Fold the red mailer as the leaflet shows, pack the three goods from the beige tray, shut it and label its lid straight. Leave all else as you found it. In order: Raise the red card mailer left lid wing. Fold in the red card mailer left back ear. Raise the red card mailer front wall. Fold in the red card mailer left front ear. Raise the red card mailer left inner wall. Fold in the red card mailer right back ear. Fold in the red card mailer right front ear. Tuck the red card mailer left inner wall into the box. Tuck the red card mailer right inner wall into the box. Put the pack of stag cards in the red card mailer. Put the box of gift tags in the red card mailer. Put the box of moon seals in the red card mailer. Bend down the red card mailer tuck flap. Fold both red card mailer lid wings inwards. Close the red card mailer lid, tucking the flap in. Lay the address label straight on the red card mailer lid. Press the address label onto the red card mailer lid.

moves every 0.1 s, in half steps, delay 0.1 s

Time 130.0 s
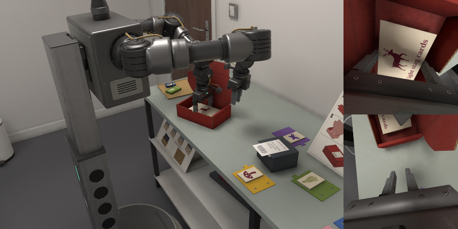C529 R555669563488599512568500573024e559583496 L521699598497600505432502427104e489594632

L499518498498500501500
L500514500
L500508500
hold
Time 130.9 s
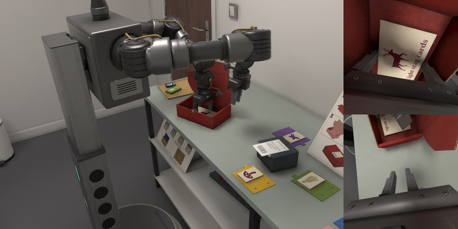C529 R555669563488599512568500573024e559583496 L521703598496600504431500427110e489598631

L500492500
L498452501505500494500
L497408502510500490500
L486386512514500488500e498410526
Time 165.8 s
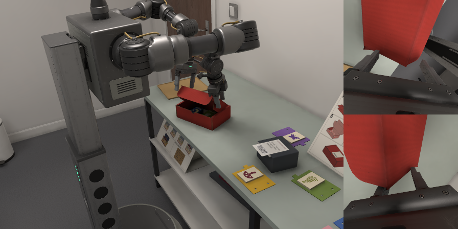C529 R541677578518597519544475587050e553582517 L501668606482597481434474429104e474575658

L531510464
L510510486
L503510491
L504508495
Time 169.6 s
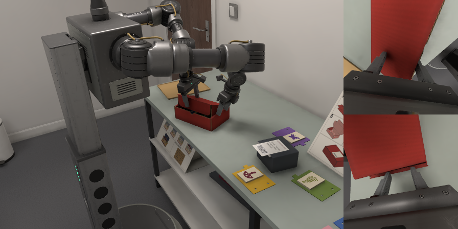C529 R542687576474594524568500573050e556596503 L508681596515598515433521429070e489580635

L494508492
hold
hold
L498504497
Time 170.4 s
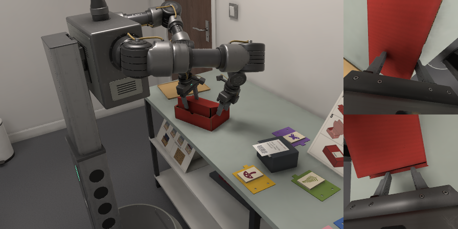C529 R542687576474594524568500573050e556596503 L508682594515598515433521429070e490582634

L486512483489498512500
L492514488486498512500
L492514491485500513500
L493514493486500512500
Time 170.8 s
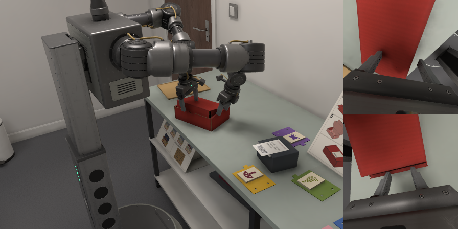C529 R542687576474594524568500573050e556596503 L505684592509599510433513427091e489583635

L494514495488500511500
L498514497490500510500
L499512498490500510500
L499510498491500508500
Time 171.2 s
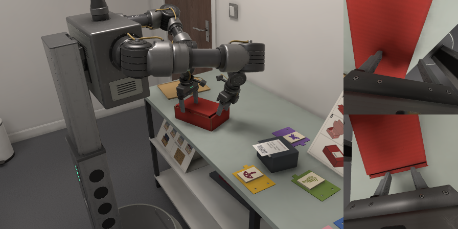C529 R542687576474594524568500573050e556596503 L505686591503600503433504426091e487586639

L500510500
hold
L500508500
hold
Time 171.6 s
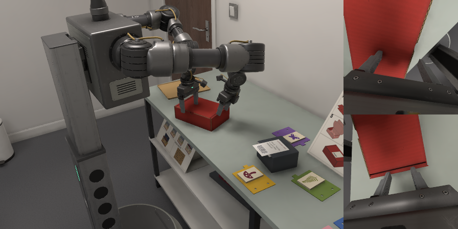C529 R542687576474594524568500573050e556596503 L504687591501600501433501426090e486587640

hold
hold
R511476478502504492470 L506458498e503462501
R524440454504510485500 L517418500
R538414428510516476500 L553400507
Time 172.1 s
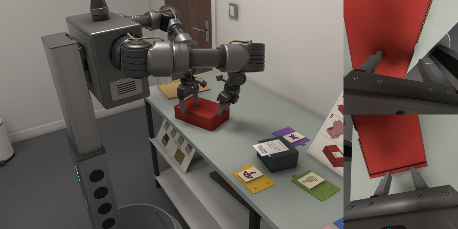C529 R542687575475594524569500573050e557595502 L504686591501600500433501426090e486586640

R536418410514520471500e512444373 L582420514
R532438394515522468500e502458358 L608436520
R529458386515524465500e492472353 L611446524
R524480379513524467500 L577466517
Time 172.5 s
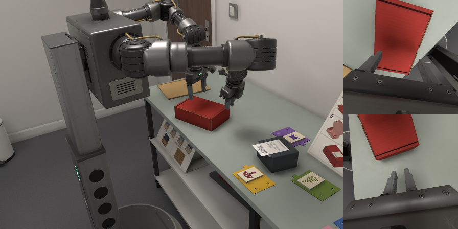C529 R549672560495594533575482563020e559585480 L518670593500600500433500426090e487573639

R517494377515522468500
R512502376513522469500
R510504372515522468500
R511504374515522468500
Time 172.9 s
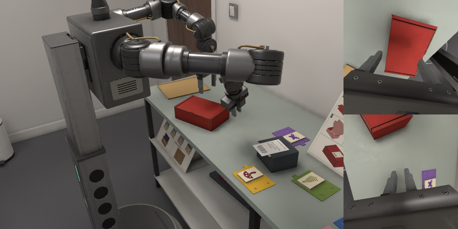C529 R553670537520589541578460549020e554586452 L528665596500600500433500426090e488571635

R511504374516522470500 L500500500
R511502378514520471500
R510502380514520471500
R510500384512520472500
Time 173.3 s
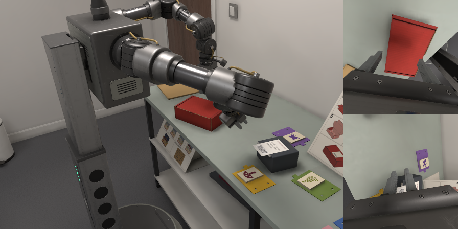C529 R555670514542579545574442534020e536592422 L528665595500600500433500426090e488571635

R510500384511520470500
R512498407509516474500
R509498446
hold
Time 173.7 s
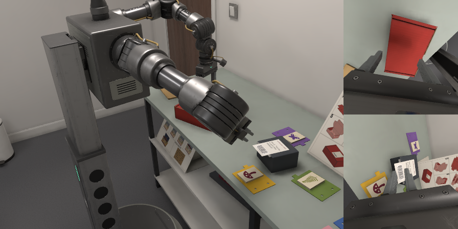C529 R557670493560567543566428521020e517591405 L527665595500600500433500426090e488570635

hold
hold
hold
hold
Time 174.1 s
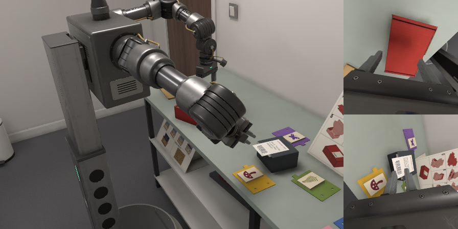C529 R557670491562565543564426519020e516590404 L528665596500600500433500426090e488571635

R503514505511488485500 L500500500500500500460
R506528505520478469500 L500500500500500500460
R507540503527470458500 L500500500500500500460
R508536502527470455500 L500500500500500500460
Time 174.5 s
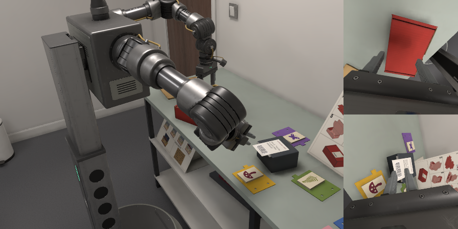C529 R558673492564557551557420518020e517594406 L527665596500600500433500426073e488571635

R506538501527470455500 L500500500500500500460
R504536502527470455500 L500500500500500500460
R506536505527470458500 L500500500500500500470
R513534508525472461500
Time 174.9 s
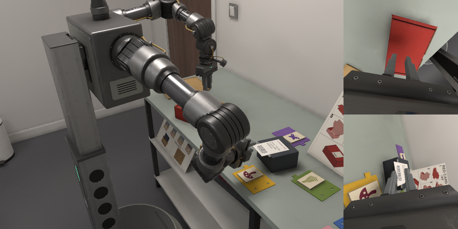C529 R559680492564528571529405511020e521608411 L527665595500600500433500426016e488571635

R524526510516482474500e494570531
R533516509e490540514
R537506508 L498500501
R533500509500500500500
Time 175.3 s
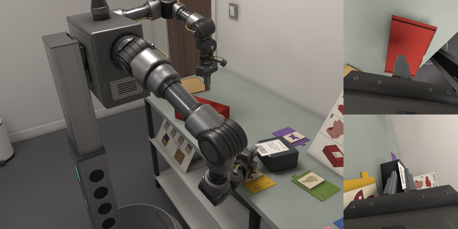C529 R563685493557508582510401502020e520621418 L528665595500600500433500426000e488571635

R521500505
R509500503
hold
R500498500
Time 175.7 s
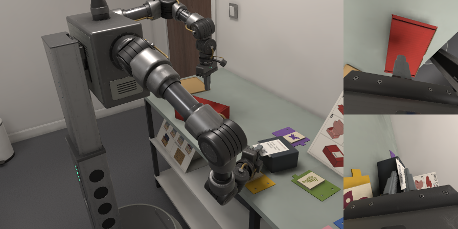C529 R568685494557508582510401502020e521622419 L527665596500600500433500426000e488571635

hold
R500500500500500500480
R500500500
hold
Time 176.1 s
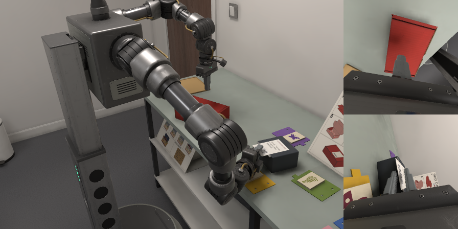C529 R568685494557508582510401502020e521622419 L527665595500600500433500426000e488571635

hold
hold
hold
R498492501
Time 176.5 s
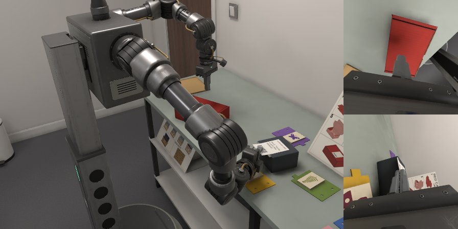C529 R568685494557508582510401502000e521622419 L527665595500600500433500426000e488571635

R497480499
R493462500
R486446497
R476434500
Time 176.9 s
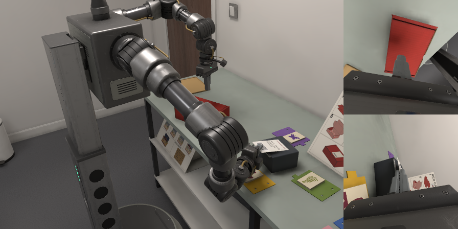C529 R567681494557508582510401502000e521619417 L528665595500600500433500426000e488571635

R459432504499498498500
R445446533500492500500
R439468573500484500500
R437488611500478500500
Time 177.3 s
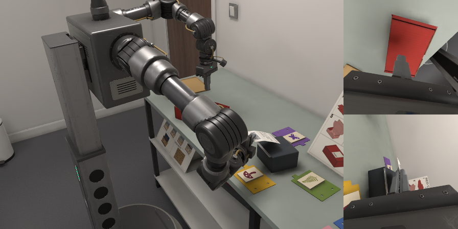C529 R559669497555508583510401503000e519610411 L527665595500600500433500426000e488571635

R440498628498476501500e529534538
R439502631498476501500e534540547
R438502629499476503500
R437502628499476503500
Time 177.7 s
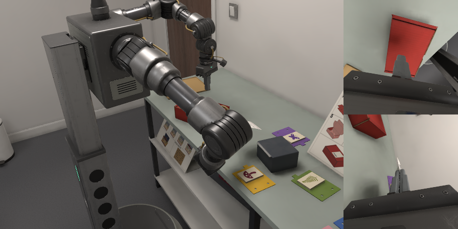C529 R548669520543509590510401505000e524615417 L528665596500600500433500426000e488571635

R439502627498476501500
R440502626498476501500e535548573
R439502627500476500500e536548582
R439502627498476501500e535546590
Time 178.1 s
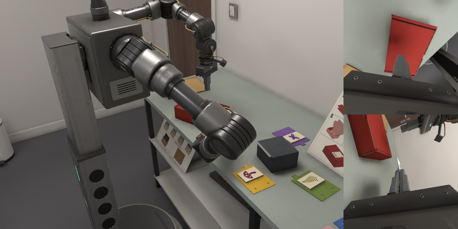C529 R536669544529510595510401507000e529624428 L527665595500600500433500426000e488571635

R437502628498476501500e533544594
R439502624498478501500e532540599
R439502624499478503500e528536605
R444508613498478501500e521532602
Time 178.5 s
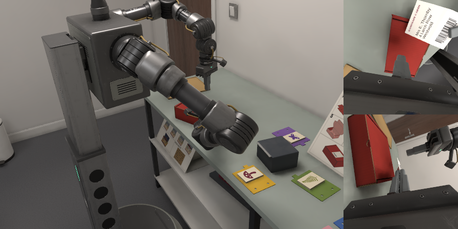C529 R525670567514510598509401509000e536633446 L527665595500600500433500426000e488571635

R455520594498482501500e511528587
R470526562498488501500
R484516530
R494506509500498500500
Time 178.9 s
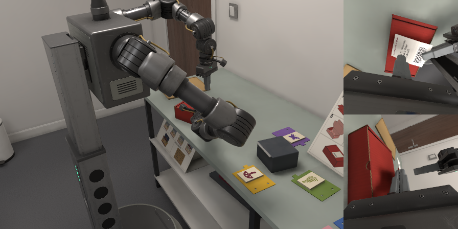C529 R517673584504511599510401510000e538638462 L527665596500600500433500426000e488571635

hold
hold
R499508498 L500518500
R501518497 L501536502
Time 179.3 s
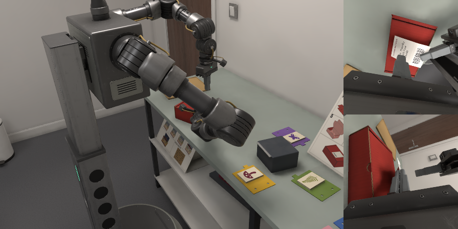C529 R517674584503511599509401510000e538639464 L527665595500600500433500426000e488571635

R501522497 L500546500
R502522499 L500542500
R496520498 L500538500
R495522496 L500538500
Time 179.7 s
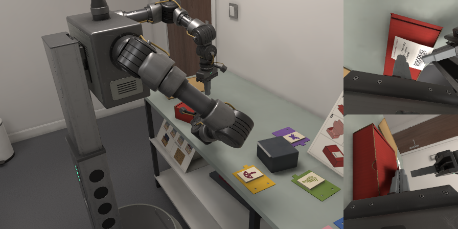C529 R517677583503511599509401510000e537640464 L528673596500600500433500426000e489576635

R494522495 L500536500e503520491
R495522493e491510501 L499538498
R495518493e494506502 L500534500
R498512497 L500532500
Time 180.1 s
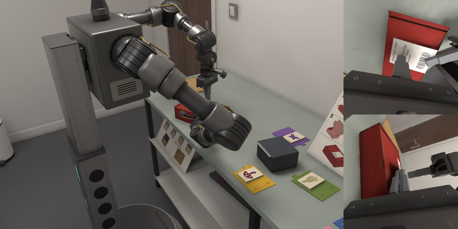C529 R516682582503511599509401510000e535643464 L528680595500600500433500426000e490580633

R497508499 L498528501
L497524499
L500520500
L500520500
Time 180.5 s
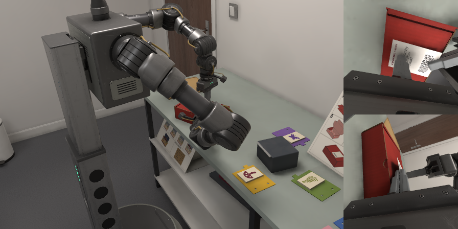C529 R516683582503511599509401510000e535643464 L527685596500600500433500426000e490584633

hold
hold
L500506500
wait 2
R499500498500500500510
R499500498500500500509
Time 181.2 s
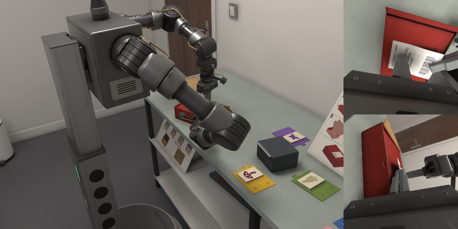C529 R516683582503511599509401510000e535643464 L528687595500600500433500426000e490585632

hold
hold
R498500497
R490500490
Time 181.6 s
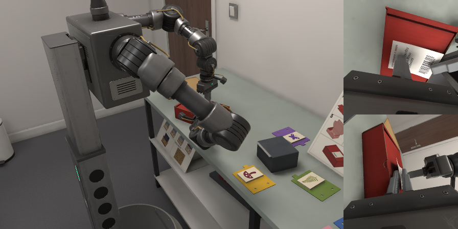C529 R515683582503511599509401510008e534643464 L528687595500600500433500426000e490585632

R482498471
R478496447
R489490423 L499498498
R508480405 L495484496
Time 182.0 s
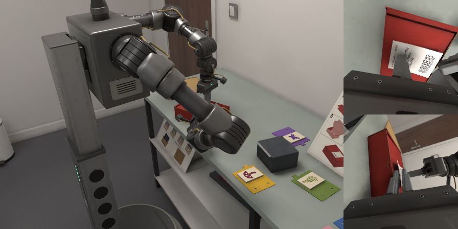C529 R512682575503511599509401511008e533643460 L528687595500600500433500426000e490586632

R535468396e507436408 L485476486
R561458395e513416406 L472480470
R581450399e511404410 L470500467
R590448402e502402411 L480524477
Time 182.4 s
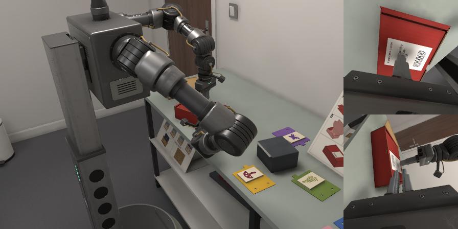C529 R520676556504511599509401511008e534633443 L524684592500600500433500426000e490584633

R574460420e497422432 L494530495
R543478456 L497524499
L499496498
L493476493
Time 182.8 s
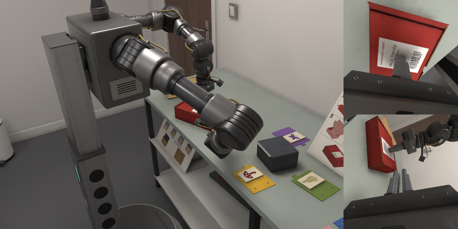C529 R531670544503511599509401510008e534618430 L523687590500600500433500426000e490586631

L481466479
R500500500 L464472462
L461494457
L474514472
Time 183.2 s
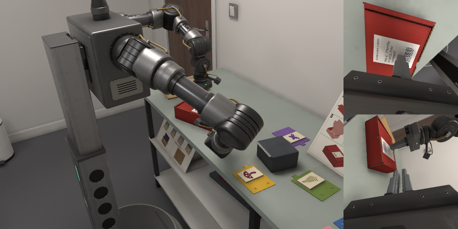C529 R531670544503511599509401510008e534618430 L518683586501600500433500426000e490584631

L492526491
L499532503
L501526502
hold
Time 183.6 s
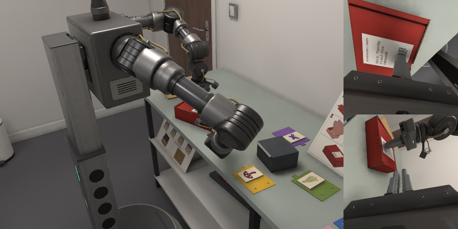C529 R531670544503511599509401510008e534618430 L517687583500600500433500426000e491587630

hold
hold
hold
hold
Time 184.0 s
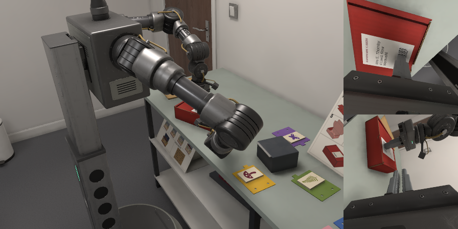C529 R531670544503511599509401510008e534618430 L517687583500600500433501426000e491588630

R500500500500500500532 L495480503498500501540
L491452508e495458518
L483422528499500498500
L474410547497500495500
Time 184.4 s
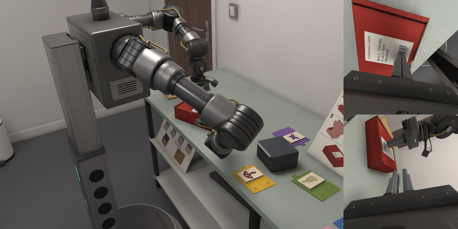C529 R531670544503511599509401510018e534618430 L516682584500600500433500426008e491585631

L466404564494500495500
L464404571494500495500
L463404574494500495500
L465412565494500495500e433432582
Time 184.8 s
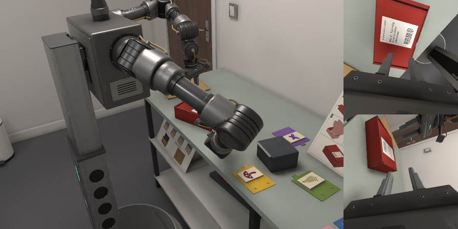C529 R531670544503511599509401510040e534618430 L510665596504600497433500426040e483572645

L477440545
L489472520
hold
L502502499500500500500
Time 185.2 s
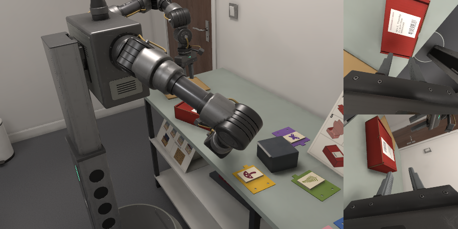C529 R531670544503511599509401510040e534618430 L506655603506600494433500426040e474563656

hold
hold
R498498501
hold
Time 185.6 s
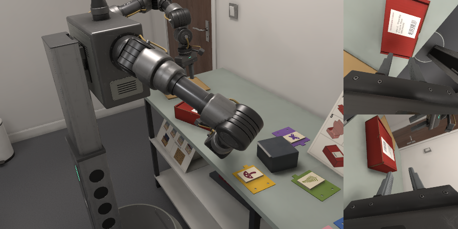C529 R531670544503511599509401510040e534618430 L506655603507600494433500426040e474563656

hold
hold
hold
hold
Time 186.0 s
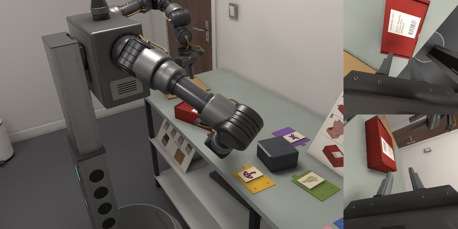C529 R531670544503511599509401510040e534618430 L506655603506600494433500426040e474563656

hold
hold
hold
hold
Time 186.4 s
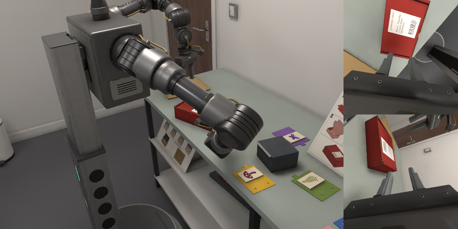C529 R531670544503511599509401510040e534618430 L506655603507600494433500426040e474563656

hold
hold
hold
hold
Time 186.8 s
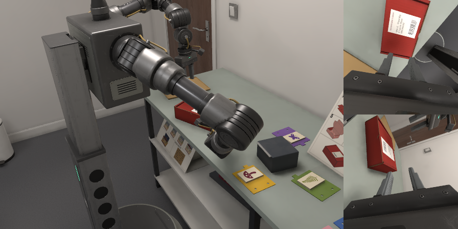C529 R531670544503511599509401510040e534618430 L506655603506600494433500426040e474563656

done
